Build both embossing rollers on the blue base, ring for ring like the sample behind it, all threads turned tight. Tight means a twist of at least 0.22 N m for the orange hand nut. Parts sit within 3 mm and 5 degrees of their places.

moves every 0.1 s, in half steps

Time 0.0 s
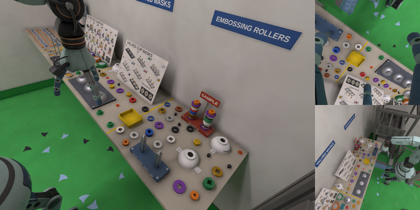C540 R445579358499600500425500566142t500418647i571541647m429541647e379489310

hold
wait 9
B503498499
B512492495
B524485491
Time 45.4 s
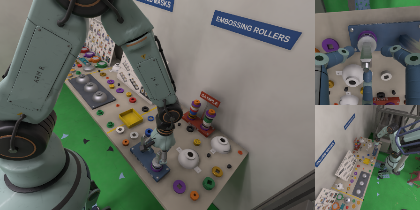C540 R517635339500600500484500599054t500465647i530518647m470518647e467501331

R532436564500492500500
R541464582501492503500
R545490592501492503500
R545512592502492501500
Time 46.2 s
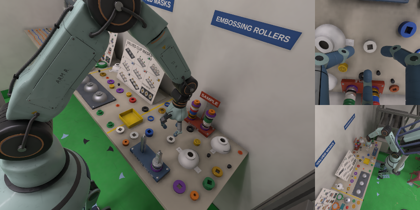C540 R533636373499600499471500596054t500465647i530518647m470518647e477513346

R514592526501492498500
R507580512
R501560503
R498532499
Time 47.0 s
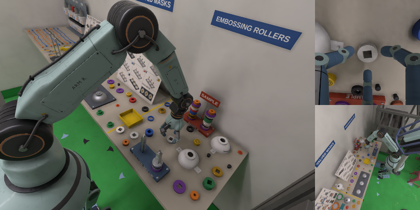C540 R535655377500600500468500595054t500465647i530518647m470518647e486524352

R504530508
R506532506
R503528502
R500516500
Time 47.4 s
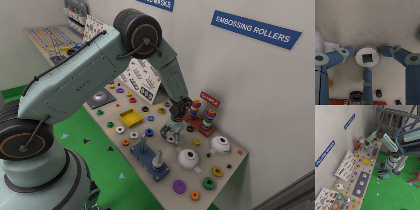C540 R536660378500600500468500595054t500465647i530518647m470518647e489529354

hold
hold
Rt500506500i496497500m505497500
hold
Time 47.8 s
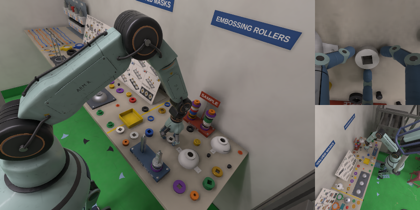C540 R536662378500600500468500595052t500466647i530517647m471517647e489529354

Rt500506500i496497500
Rt500506500i496498500m505497500
Rt500506500i496498500m505497500
Rt500501500i499500500
Rt500504498i495497498m505497498
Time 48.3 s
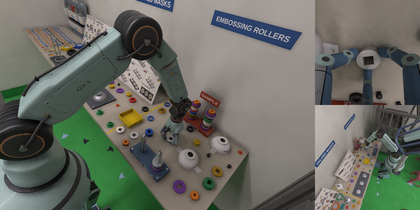C540 R536662378500600500468500595041t500473647i526515647m476514647e489529354

R500502500t500509496i489493495m511493495
Rt500513495i484491493m514491493
Ri485491494
R500496500
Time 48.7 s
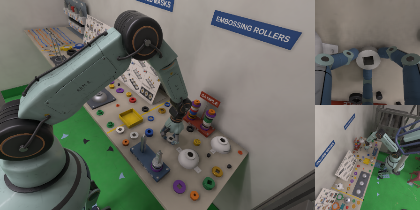C540 R536662378500600500468500595038t500474647i525514646m477513646e490529354

R500476500m514492494
R498450499i485491494
R496420495502504501500
R493402488502508501500t500513495i484491493m515491493
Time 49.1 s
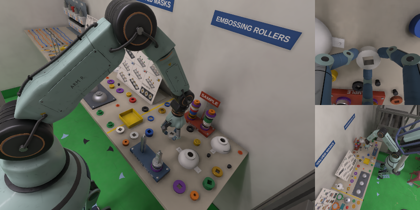C540 R535648377500600501470499595038t500474647i525514646m477514646e485522351

R490396475500510500500t500514495i483490493m516491493
R483404460500510500500
R473414444500510500500
R464430428499512502500
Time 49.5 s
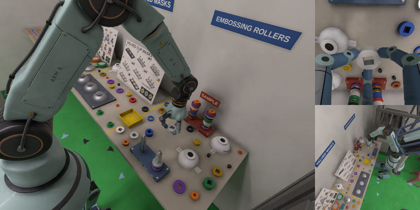C540 R530628367501600501478499597038t500474647i525514646m477514646e473508342

R460450416499512502500
R457468409499512502500
R453484404499512502500
R453496407499510502500
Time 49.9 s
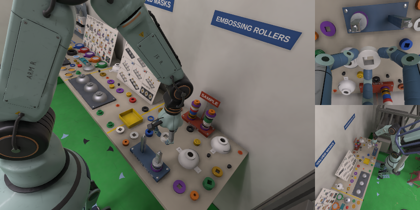C540 R522622349500600501486499599038t500474647i525514646m477514646e462499332

R463504425497508501500
R475508447497506501500
R489508473
hold
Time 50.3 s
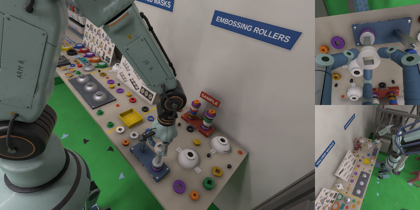C540 R516623337500600501490499600038t500474647i525514646m477514646e458496328

hold
hold
R501510498500502500500
R501520498500504500500
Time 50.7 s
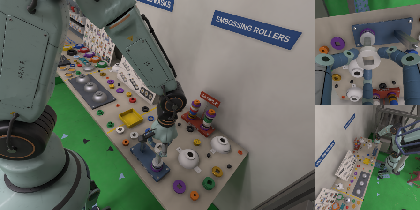C540 R516624337500600500491500600038t500474647i525514646m477514646e459497328

R501526498500504500500
R501526498500504500500
R501528498
R500534500
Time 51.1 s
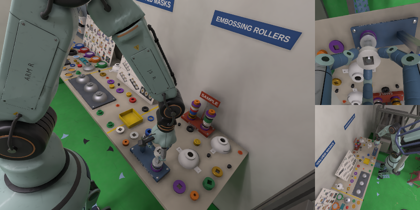C540 R517630337500600500493500600038t500474647i525514646m477514646e463499329

R501550503
R500564500
R500560500
R500546500
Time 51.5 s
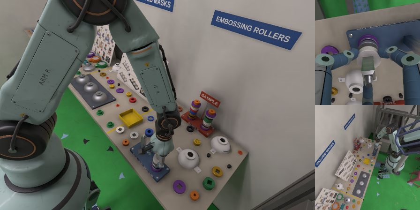C540 R517644337500600500493500600038t500474647i525514646m477514646e473505331

R498526499
hold
hold
hold
Rt500510496i487493495m512492495
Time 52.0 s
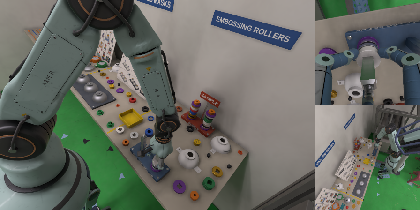C540 R517646337500600500493500600038t500474647i525514646m477514646e475506332

Rt500503499i495497499m504497499
Rt500499500i501500500m499501500
R500500500t500497500i503501500m498502500
Rt500495500i504502500m496502500
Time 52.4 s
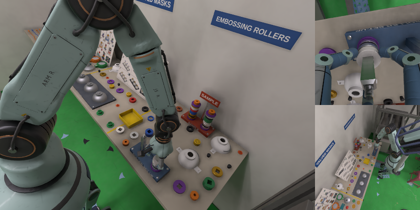C540 R517646337500600500493500600042t500472647i527515647m476515647e475506332

Rt500490500i507504500m492504500
Rt500493500i505503500m494503500
Ri502501500
R500496500m499500500
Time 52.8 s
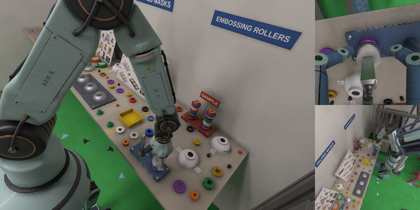C540 R517646337500600500493500600057t500464647i532518647m469518647e475506332

R500478500
R503454499
R511430498500504500500
R525418495500506500500
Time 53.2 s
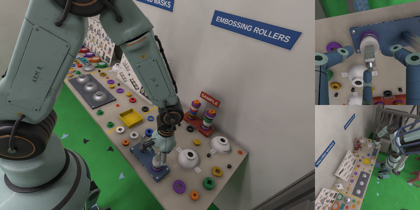C540 R518634336500600500495500600056t500464647i532518647m469518647e468502330

R552430486500508500500
R579452478499512502500
R594478473499512502500
R601494473500512500500
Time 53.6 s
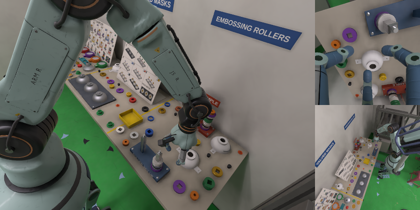C540 R536625332499600500503500600056t500464647i532518647m469518647e470502328

R601500473498512499500
R600502472498512499500
R599512474499512497500
R594526473501512498500
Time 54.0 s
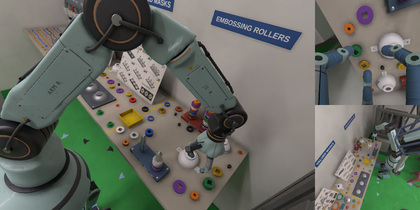C540 R555626327499600500511500599056t500464647i532518647m469518647e484512325

R585546477501512498500
R571566480499512497500
R550582485499510497500
R532588492499510497500
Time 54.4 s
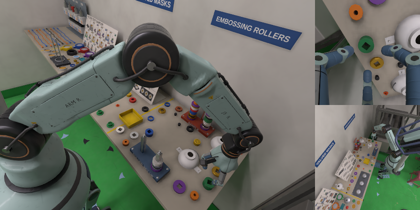C540 R571642322499600500521500598056t500464647i532518647m469518647e499528323

R515578495
R503558499
R499532502500502500500
R499510502500502500500
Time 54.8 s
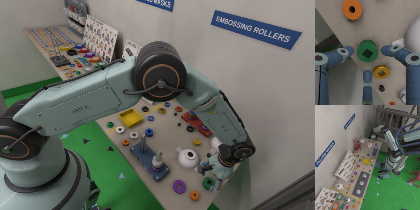C540 R573652322499600500524501597056t500464647i532518647m469518647e504536323

hold
hold
R502514501
R505530503
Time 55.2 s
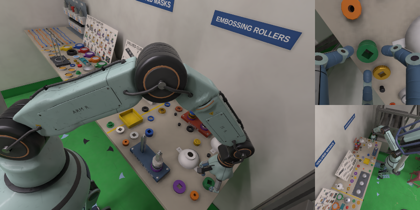C540 R573654322500600500524500597056t500464647i532518647m469518647e504537323

R503536502
R500530500501500498500
R500516500
hold
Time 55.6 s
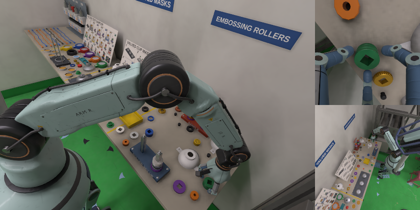C540 R573659322500600500524500597056t500464647i532518647m469518647e506540323

R500500500
hold
Rt500505500i495498500m505497500
hold
Rt500505500i495497500m505497500
Rt500505500i496497500m505497500
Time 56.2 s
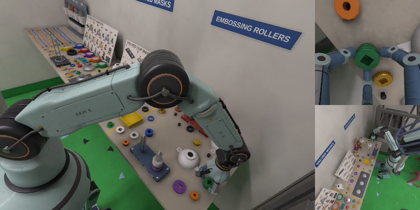C540 R573659322500600500524500597046t500469647i527516647m474515647e506540323

Rt500501500i496497500m505497500
Ri495497500m505497500
Rt500504499i496498499m504498499
Rt500510497i490495496m510494496
Rt500515495i484491493m516491493
Rt500515494i483490492m517490491
R500496500
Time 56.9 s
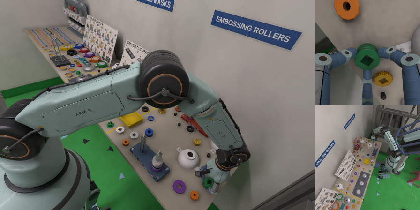C540 R573659322500600500524500597040t500471647i525514647m477514647e506540323

R500478500t500514495m516490492
R500454500500498500500
R497432501500490500500
R494414501500480500500
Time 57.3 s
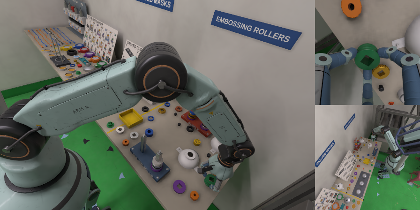C540 R573651322501600500520500598040t500471646i525514647m477514647e503535323

R486412503499472502500
R477416506499468502500
R467422510500466500500
R455428514500464500500
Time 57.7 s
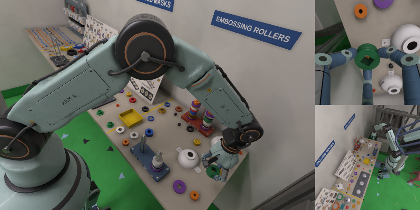C540 R568632323501600500497500600040t500471646i525514647m477514647e494522323

R443438517499466502500
R435448519499466502500
R427462519499466502500
R422472520499466502500
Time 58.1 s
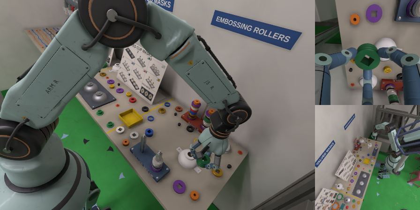C540 R554621327501600500471501596040t500471646i525514647m477514647e481510325

R418482523501466503500
R416490522501466503500
R415496523500466500500
R415498523500466500500
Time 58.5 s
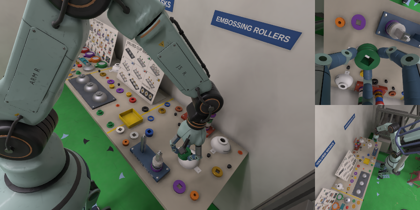C540 R536619332501600500447500585040t500471646i525514647m477514647e468501327

R415500523501466503500
R421502522501466503500
R436508518499472502500
R455512511500480500500
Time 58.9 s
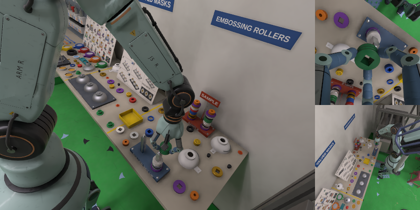C540 R519620336500600500428500570040t500471646i525514647m477514647e457496328

R477508506500490500500
hold
R500500500501500503500
hold
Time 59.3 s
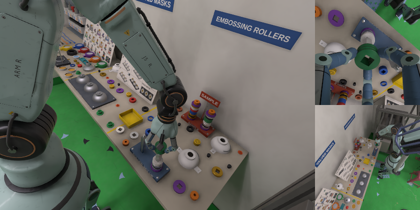C540 R516621337500600500425500566040t500471646i525514647m477514647e456496328

Ri484489492m515489492
R500500500
R500508500
R502518501500502500500
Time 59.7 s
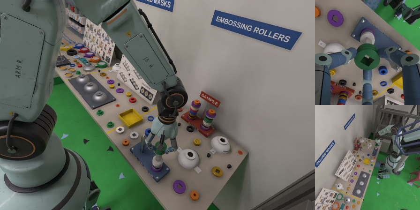C540 R516621337499600500425499566040t500471646i525514646m477513646e457496328

R502522501
R500522500499502497500
R498522499
R500524500
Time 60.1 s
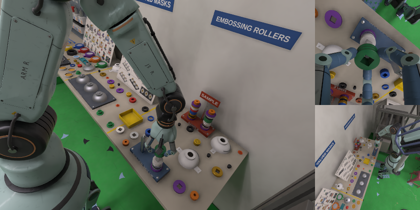C540 R516627337500600500426500567040t500471647i525514646m477513646e461498329

R500536500
R500548500
R500548500
R500540500
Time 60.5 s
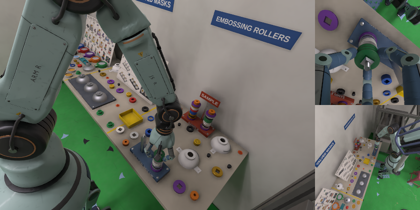C540 R516637337500600500426500567040t500471647i525514646m477513646e468502331

R500524500
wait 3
Rt500511497i488492495m512492495
Rt500504499i496497499m504497499
Rt500499500i501500500m499500500
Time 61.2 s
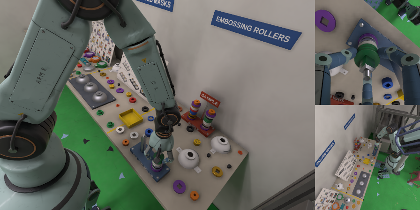C540 R516640337500600500426500567040t500471647i525514646m477513646e470503331

Rt500497500i503502500m497502500
Rt500496500i504502500m496502500
hold
Rm497502500
hold
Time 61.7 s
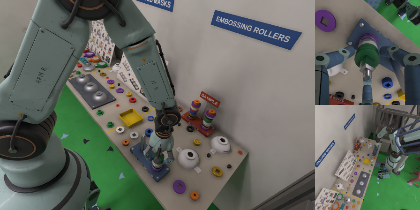C540 R516640337501600500426500567051t500466647i529516647m472516647e470503331

R500498500
R500482500
R500460500
R500436500
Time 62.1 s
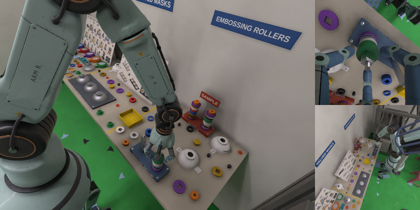C540 R516635337501600500426501567051t500466647i529516647m471517647e467501331

R500424500501500503500
R501434498
R501454498
R500476500
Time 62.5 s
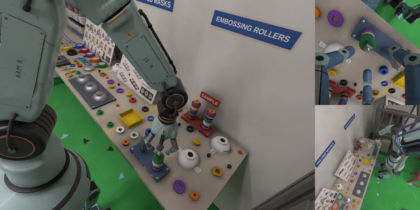C540 R516622337500600500426500567051t500466647i529516647m471517647e457496328

R500492500
hold
hold
R511502517499506502500t500489500i510506500m490506500
R521502533498514503500t500477500i520512500m480512500
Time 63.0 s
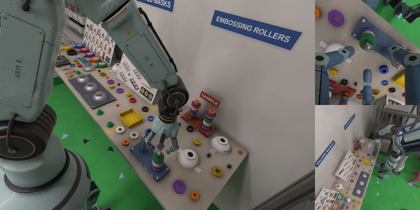C540 R517621338499600500427499569055t500464647i531517647m469518647e457496329

R526504541497516505500t500467500i529517500m471517500
R527504542497516505500t500464499i533519499m467519499
R527504542497516505500t500476500i522513500m478512500
R527504542497516505500i514508499m486508499
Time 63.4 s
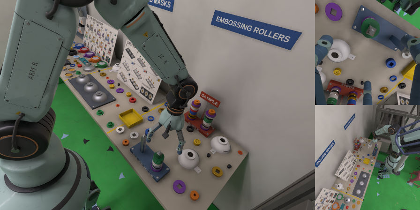C540 R523621347495600497436499577136t500423647i566538647m434538647e464500333

R527504542497516505500t500494499
R527504542497518505500t500496499
R527504542497518505500
R526504541497516505500t500500499
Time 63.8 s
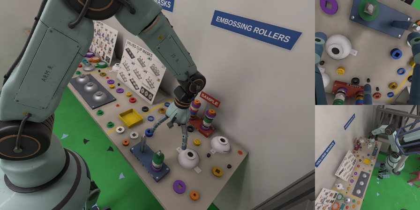C540 R528622357490599495447500585142t500417646i571541647m429541647e471505338

R526504541497516505500t500501500
R527504542497516505500
R527504542497516505500
R527504542495516504500
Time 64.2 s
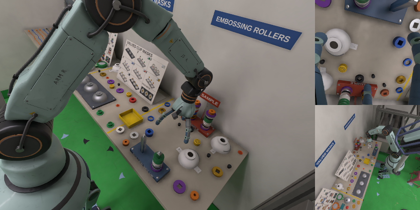C540 R533623365486599493456500590142t500418646i571541647m429541647e477511343

R526504541495516504500
R526506541495516504500
R526508541495516504500
R526508541495516504500
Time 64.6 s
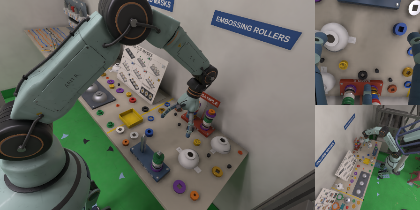C540 R539624374482598490468503595142t500418646i571541647m429541647e483519348

R526512541495516504500
R526516541495518504500
R525522538495516504500
R521528533493516503500
